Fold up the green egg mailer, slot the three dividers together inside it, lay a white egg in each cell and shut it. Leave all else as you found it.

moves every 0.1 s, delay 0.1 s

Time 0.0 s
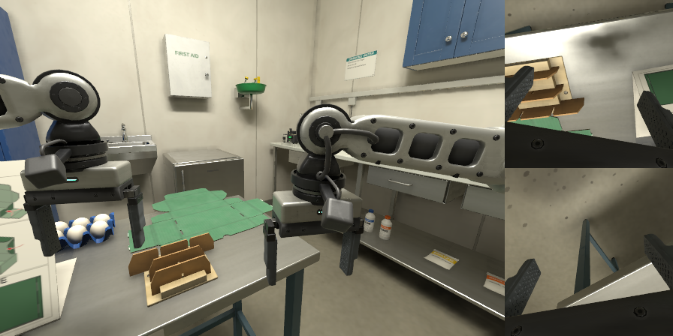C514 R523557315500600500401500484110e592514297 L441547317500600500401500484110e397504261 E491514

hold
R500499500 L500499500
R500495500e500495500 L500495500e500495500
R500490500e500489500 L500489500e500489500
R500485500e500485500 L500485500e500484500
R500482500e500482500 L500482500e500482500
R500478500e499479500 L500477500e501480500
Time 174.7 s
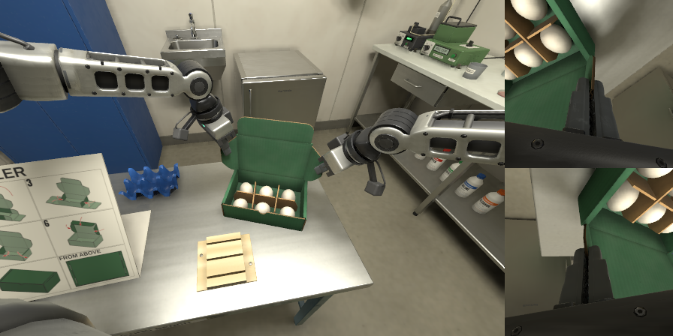C545 R545595345474586543413499450003e606521272 L483591360520597515439500579003e414520313 E516545

R494500498499518499500e491495507 L504500496500482500500
R494500499500518500500e490498508 L504500497500482500500
R493500499500518500500e488497509 L505500497500482500500
R493500499500517500500e488499509 L505500497500482501500
R493500499500517500500 L505500497500483500500
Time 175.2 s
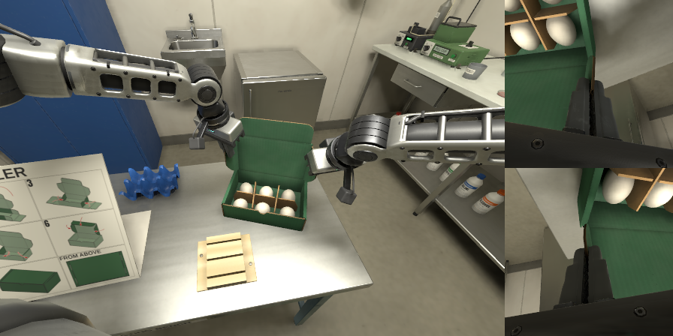C545 R542595344492586550401500485003e599519277 L486591357512597521414500551003e417518314 E516545

R493500499501517500500 L504500497501483500500
R493501498502517500500 L504501496502483500500
R493502497504516499500 L504502494504484499500e504495501
R494504496507514499500 L503503492508486498500e502495500
R495506494511510498500 L501505491511490497500
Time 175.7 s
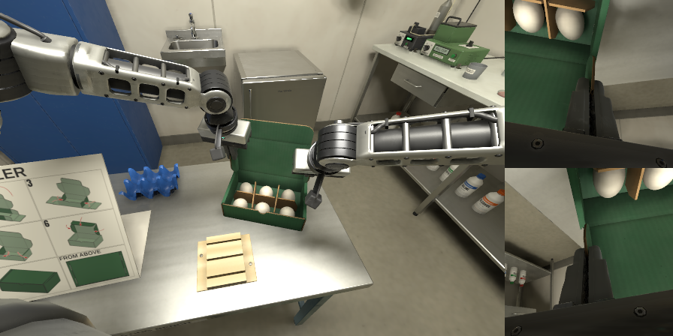C545 R538596343509582556401500516003e592521282 L488592355506595532403499522003e420516315 E516545

R496507493514507498500 L499507490513494497500
R497509492515504498500e492511505 L498508489515496497500
R498509492516502497500e492513505 L498509489515498497500
R499510493516500497500 L498510490515499497500
R499511493515500497500 L498511490515500498500
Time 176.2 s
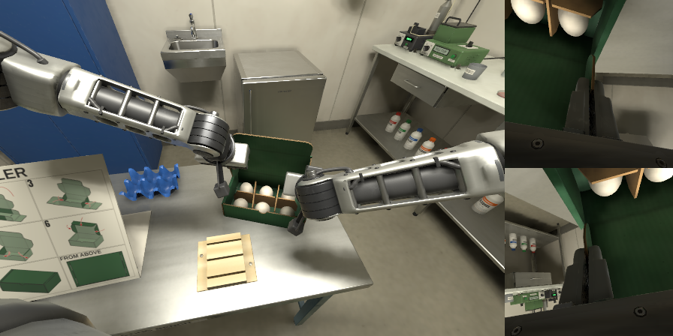C545 R537600338517561577403499523003e588529285 L487596349510580558401501516003e417521314 E516545

R499511493515500497500 L498511490515500498500
R499511494514500497500 L498510491513500498500
R499509495511500498500 L499508494510500498500
R499506497507500498500 L500506496507500499500
hold
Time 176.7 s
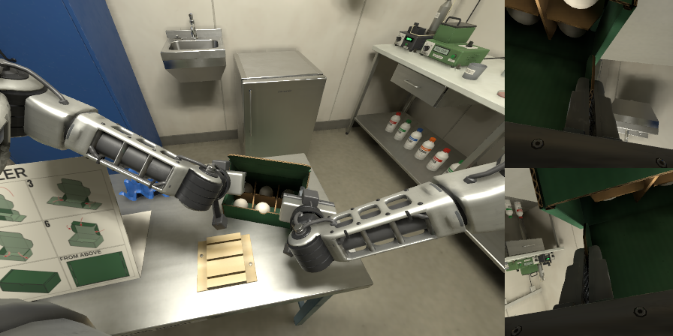C545 R536604336520540590403498522003e583540285 L487600345514564576401502516003e417530315 E516545

hold
R500501499 L500500500499500501517
hold
hold
hold
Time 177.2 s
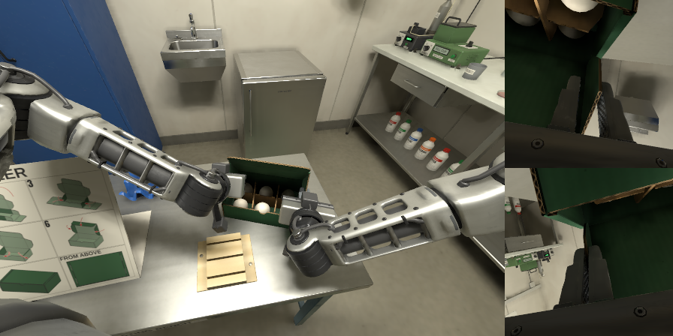C545 R536604335520539590403498522003e583540286 L487601345513564576401501516020e417530315 E516545

hold
L499497496
L498492491
L496487486
L494483482500500500515
L490483486496503503500
